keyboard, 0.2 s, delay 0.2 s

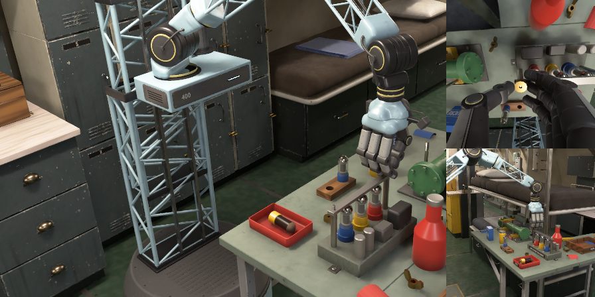R 341 656 1143, 1 100 0, -81 1 -58, 24, tips 0 -24 175, 30 15 176, 0 23 179, -30 16 176. Camera 826, -4 45 89, 100 9 0

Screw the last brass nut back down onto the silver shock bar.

> a6 r16 w1 q10 z10 thumb 0 -1 0 index 0 4 1 ring 0 3 1
